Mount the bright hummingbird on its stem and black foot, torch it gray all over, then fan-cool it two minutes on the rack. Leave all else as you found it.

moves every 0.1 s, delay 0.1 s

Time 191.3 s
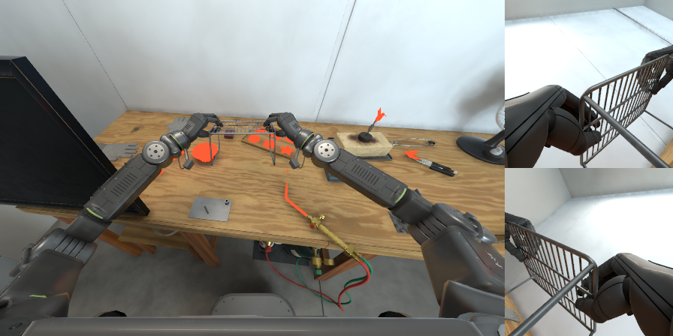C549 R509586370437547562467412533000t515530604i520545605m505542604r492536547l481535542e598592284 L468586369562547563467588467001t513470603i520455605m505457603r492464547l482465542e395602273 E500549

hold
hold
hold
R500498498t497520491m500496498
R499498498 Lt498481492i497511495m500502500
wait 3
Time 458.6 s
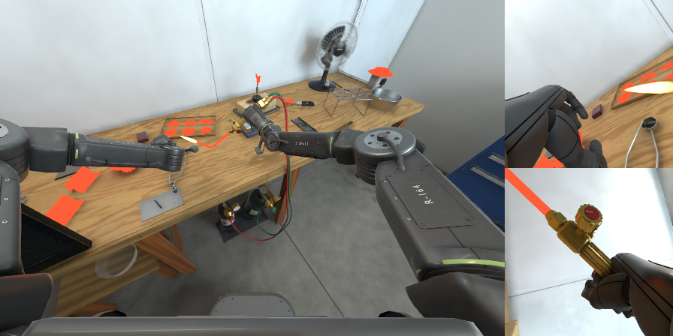C549 R493596404486535593428432515000t518554591i517536554m504534554r492531550l482530547e563564311 L415616373472585544553552433019t513484591i514443590m505463562r492466555l482467550e395548294 E500549

R506497496497496498500 L498496491513518512500t501500500i499495501m500500501r500500501l500500501e479520481
R505497496497496498500e503494500 L498495491513518512500e480521478
R504497495497496498500e503495501 L498495491513518512500e479521480
R504496496497497498500e503494500 L499494492513518512500e481521479
R504497495497497498500e503495500 L504495491514518512500e484521481
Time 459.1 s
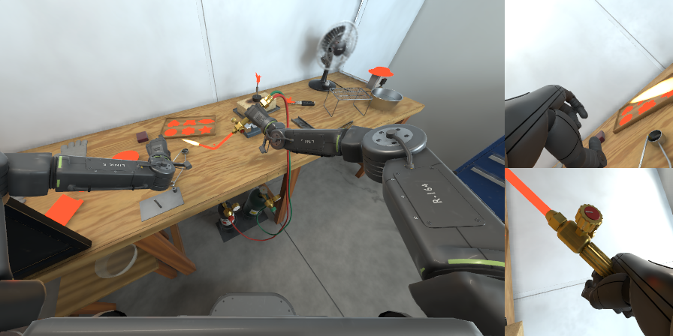C549 R495596404483538591426434513000t518554591i517536554m504534554r492531550l482530547e566562311 L414614371472572564528569434018t514482590i514439591m505463562r492467556l482467550e386555286 E500549

R504497495497497498500e503495500 L511492492514518512500e487520483
R503497494497496498500e503495500 L521490491514518512500e491519487
R502497494497496499500e502496500 L529487492513517512500e495520491
R501496494497496499500e502496500 L538485492513517512500e498519495
R500496494497496498500e502496500 L544483493513518512500e501519498
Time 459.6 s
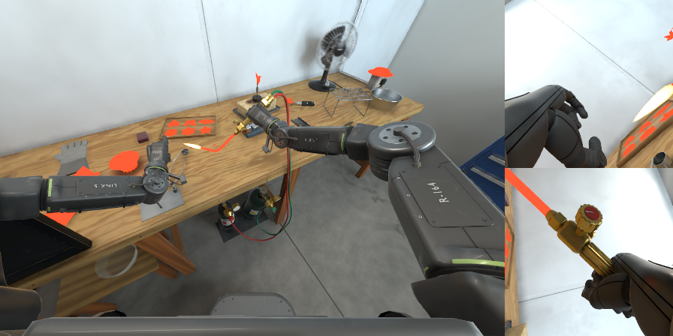C549 R495596402480541589424436512000t518554591i517536554m504534554r492531550l482530547e568561310 L418611369479555580501582443018t514482590i514439591m505463562r492467556l482467550e382562279 E500549

R500496493497496498500e502495500 L548482493514518512500e503518501
R499496493497496498500e501495500 L550481493514518512500e505517503
R498497492497496498500e501495500 L551481492514518512500e507514506
R497496492497497498500e501494500 L551481493513518512500
R497496492497497498500e501496500 L550481493513518512500
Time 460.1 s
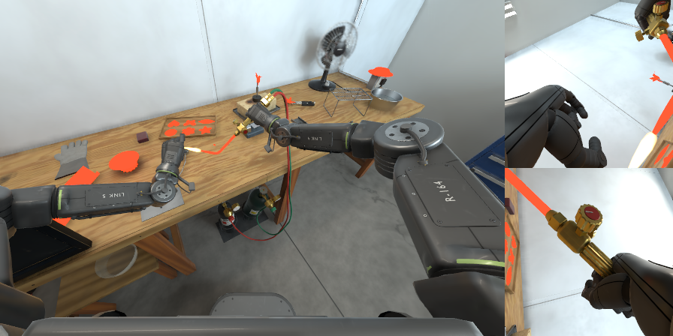C549 R495596401476544587423437510000t518554591i517536554m504534554r492531550l482530547e570559310 L436604367491538592476589461018t514482590i514439591m505463562r492467556l482467550e382569279 E500549

R497496492497497498500e500494501 L550481493513518512500
R496496491497496498500 L550481493513518512500
R496496491497496498500 L550481493513518512500
R495496491497496498500 L550481494513518512500
R495496491497496498500 L548481495513517512500
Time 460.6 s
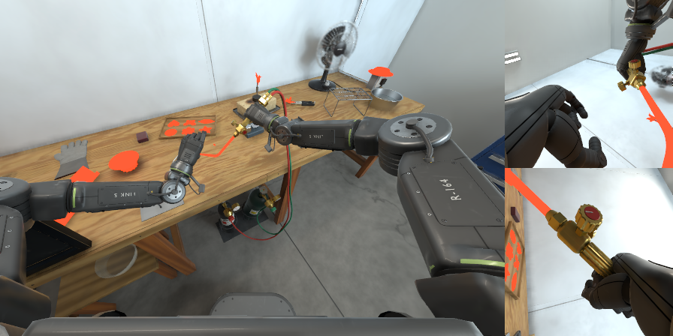C549 R493595398474547584421440509000t518554591i517536554m504534554r492531550l482530547e570556310 L456596365508522597455588484018t514482590i514439591m505463562r492467556l482467550e386569284 E500549

R495496491497496498500 L544484499512516511500e518494520
R495496491 L538487504510513509500e518492520
R495496491497497498500 L529491511507509506500
R496496491497497498500 L521495517
R496496492498497498500 L514498518
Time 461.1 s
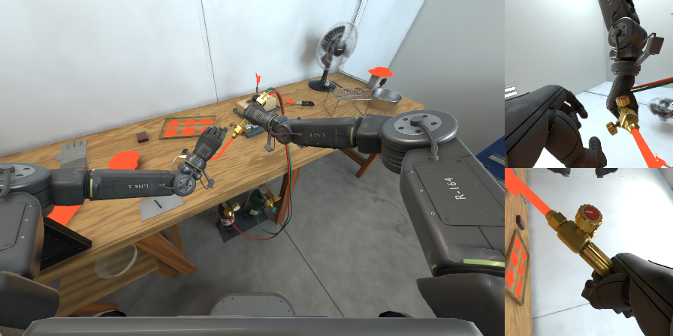C549 R491594396471550582419441507000t518554591i517536554m504534554r492531550l482530547e571555310 L472591366525510596442581506018t514482590i514439591m505463562r492467556l482467550e392567291 E500549

R497496493498497499500 L509499516
hold
hold
L501499501
hold
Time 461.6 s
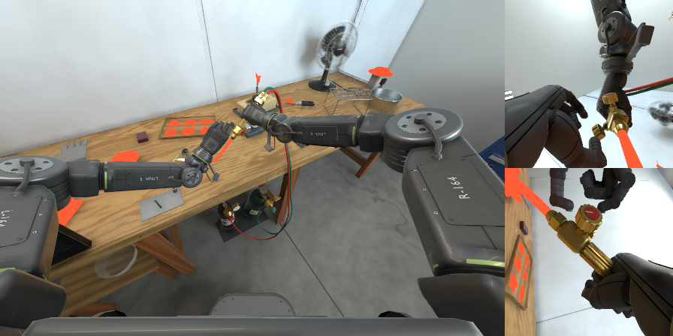C549 R490594394469552580418442506000t518554591i517536554m504534554r492531550l482530547e571554309 L476590372527509596442581509018t514482590i514439591m505463562r492467556l482467550e396567294 E500549

L500499499
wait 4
R499498497
R499498496
hold
hold
hold
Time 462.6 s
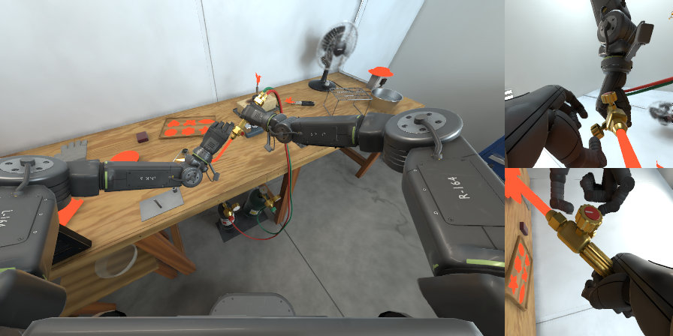C549 R490594394469552580418442506000t518554591i517536554m504534554r492531550l482530547e571554309 L476590372526509596442581509018t514482590i514439591m505463562r492467556l482467550e396567295 E500549

L501499499
L502499503
L503499508
L504499511
L504499513
L504499513
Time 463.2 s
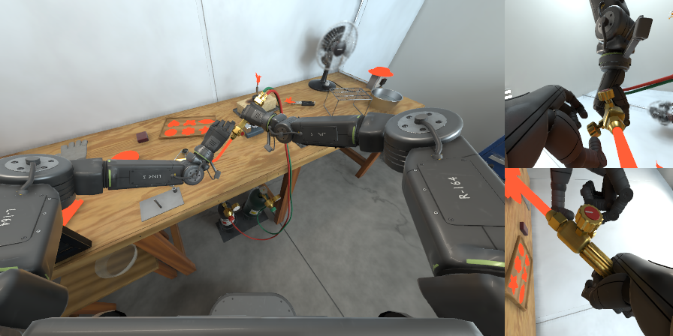C549 R490594394469552580418442506000t518554591i517536554m504534554r492531550l482530547e571554309 L477591375527509596442581509018t514482590i514439591m505463562r492467556l482467550e398568296 E500549

L503498513
L503498509
hold
hold
hold
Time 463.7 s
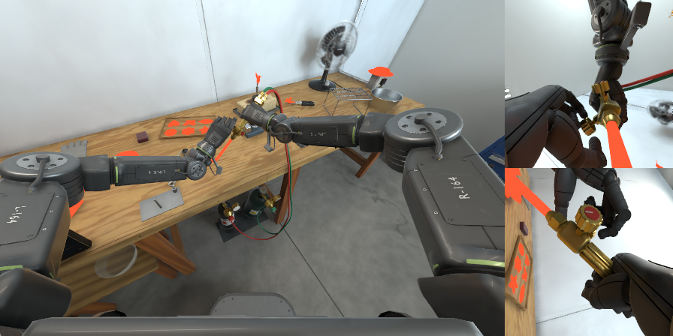C549 R490594394469552580418442506000t518554591i517536554m504534554r492531550l482530547e571554309 L477590379527509596442581509018t514482590i514439591m505464562r492467556l482467550e400568297 E500549

hold
Lt500495500i500504500
hold
Li500504500
Li500504500
Lt500499500i500504500
Lt500498500i500505500
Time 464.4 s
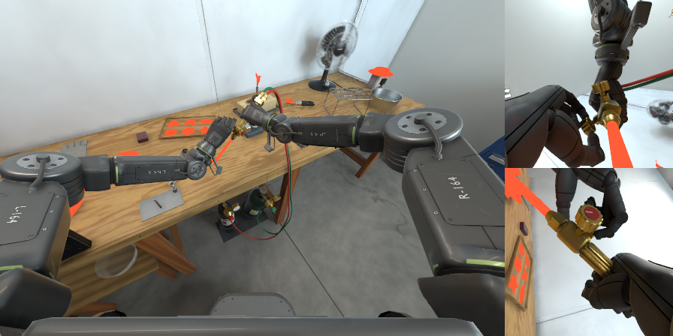C549 R490594394469552580418442506000t518554591i517536554m504534554r492531550l482530547e571554309 L477590379526509596442581509010t514477590i514444591m505464562r492467556l482467550e400568297 E500549

Lt501497500i500499500
hold
Lt501494497i502508496m500500499r500500499l500500499
Lt501486493i503517492m500500497r500500497l500500498
Lt502480488i504521487l501500498
R500497498 Li504519488m500500497r500500497l501500498
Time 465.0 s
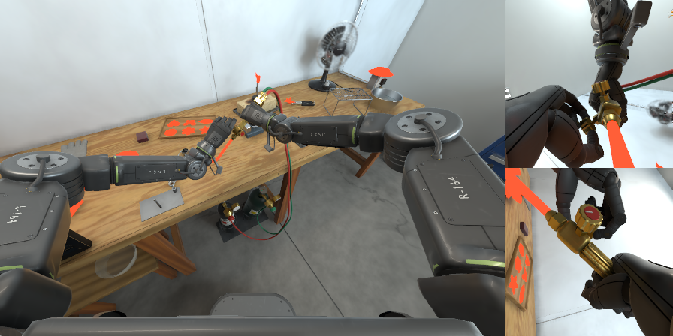C549 R490594394469552580418443506000t518554591i517536554m504534554r492531550l482530547e571554309 L478590379526509596442581509006t514474590i515447591m505463560r492466554l482467549e400568298 E500549

Lt502484492i503516492m500500497l501500498
L500500498t502489495i502513494r500500498l500500498
Lt501492497i501510497m500500497r500500498l500500498
Lt501490495i502512495r500500498l500500498
Lt502487494i503514493m500500498r500500498
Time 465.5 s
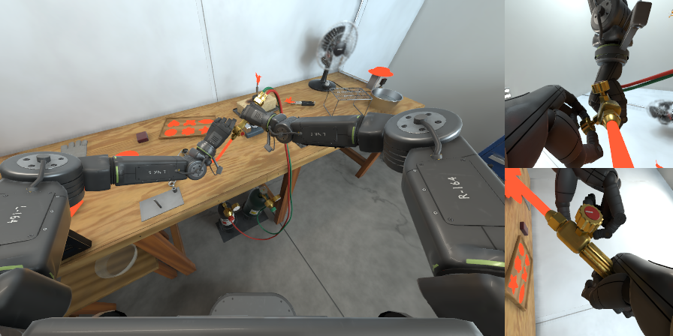C549 R490594394469552580418443506000t518554591i517536554m504534554r492531550l482530547e571554309 L477590379527509596442581509007t514474590i515447592m505463555r492467550l482467546e400568298 E500549

Lt502485492i503516491m500499498r500499498l500499498
Lt502483491i503518489
Lt503480489i502520487
Lr499499499l500499499
hold
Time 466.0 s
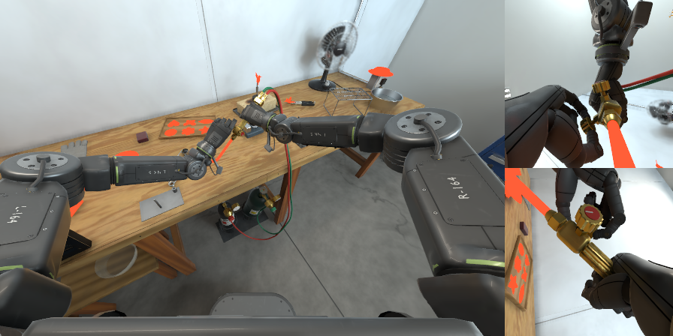C549 R489594394469551580418443505000t519554591i517536554m504534554r492531550l482530547e571554309 L477590379527509596442581509006t515474590i515447591m505462553r492466548l482465543e400568298 E500549

hold
hold
Lr500499499
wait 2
Lm499503504r500499500
hold
Lm500503504
Lm500503504
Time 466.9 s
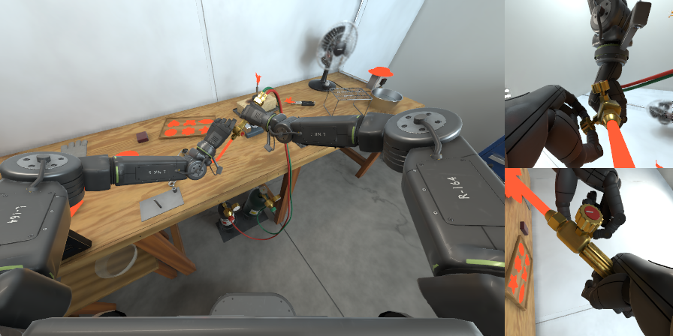C549 R490594394469551580418443506000t519554591i517536554m504534554r492531550l482530547e571554309 L478590379526509596442581509005t515474590i515447591m505466557r491464547l482465543e401568298 E500549

Lm500503504
Lm500503504
hold
Lm500502504
Lm500502505
Lm500501506
Lm500500506
Lm500499507
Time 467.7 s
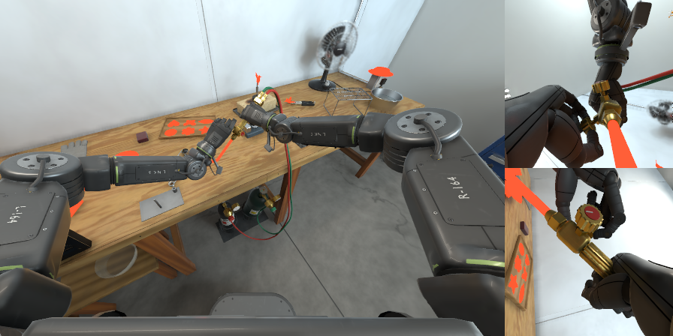C549 R490594394469551580418443505000t519554591i517536554m504534554r492531550l482530547e571554309 L477590379527509596442581509002t515474590i515447591m505472566r491464547l482465543e400568297 E500549

Lm501499507
hold
Lm500501495
L501499500m499501492
L502499502m498502491
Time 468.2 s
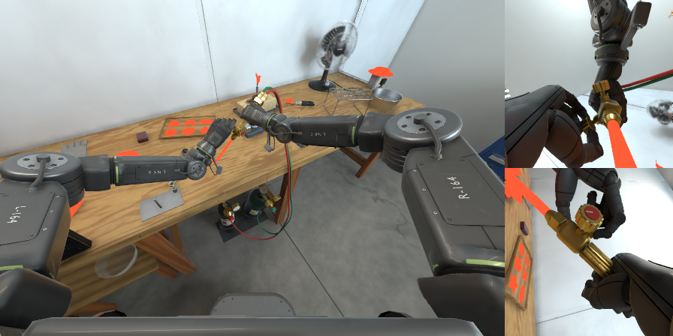C549 R490594394469551580418443505000t519554591i517536554m504534554r492531550l482530547e571554309 L477590379527509596442581509002t515474590i515447591m505472569r491464547l482465543e400568297 E500549

L503499504m498501493
L503499504m499500497
Lm500499503
hold
Lm502499508
